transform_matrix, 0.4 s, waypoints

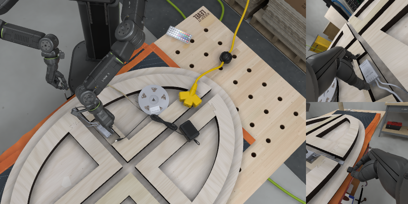R 499 -77 96, 24 61 -75, 79 -57 -21, 0, tips 13 31 104, 14 48 105, 5 38 53, -9 36 47, -18 35 43. L 670 123 93, -6 5 -100, -65 -76 1, 52, tips 12 4 104, 13 -84 106, 6 -37 62, -9 -34 56, -18 -33 50. Camera 1196 257 1643, -39 4 -92, -5 100 6
right matrix: 0.557 0.794 0.244 0.499 0.547 -0.572 0.611 -0.077 0.625 -0.207 -0.753 0.096; gripper: 0.000; thumb: 0.013 0.031 0.104; index: 0.014 0.048 0.105; middle: 0.005 0.038 0.053; ring: -0.009 0.036 0.047; little: -0.018 0.035 0.043
left matrix: 0.759 -0.648 -0.063 0.670 -0.646 -0.762 0.046 0.123 -0.078 0.006 -0.997 0.093; gripper: 0.052; thumb: 0.012 0.004 0.104; index: 0.013 -0.084 0.106; middle: 0.006 -0.037 0.062; ring: -0.009 -0.034 0.056; little: -0.018 -0.033 0.050

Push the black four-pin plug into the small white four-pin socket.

right matrix: 0.557 0.794 0.245 0.499 0.547 -0.572 0.611 -0.078 0.625 -0.206 -0.753 0.096; thumb: 0.016 0.047 0.098; index: 0.016 0.032 0.098; little: -0.018 0.034 0.043
left matrix: 0.757 -0.651 -0.058 0.671 -0.649 -0.759 0.046 0.123 -0.074 0.003 -0.997 0.091; index: 0.013 -0.083 0.106
